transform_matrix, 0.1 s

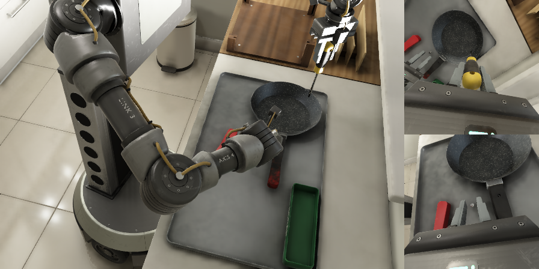R 461 -20 49, -14 69 -71, 98 20 0, 24. L 544 182 240, 0 2 -100, 69 72 1, 33. Base. Camera 588 -800 941, -24 61 -76, 90 43 6
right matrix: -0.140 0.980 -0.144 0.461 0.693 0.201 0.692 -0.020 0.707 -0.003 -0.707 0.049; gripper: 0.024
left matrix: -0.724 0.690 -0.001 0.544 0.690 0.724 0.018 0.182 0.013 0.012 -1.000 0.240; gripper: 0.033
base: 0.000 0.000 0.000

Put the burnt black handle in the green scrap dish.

right matrix: -0.141 0.979 -0.144 0.477 0.694 0.202 0.691 -0.036 0.706 -0.002 -0.708 0.078; gripper: 0.050
left gripper: 0.023
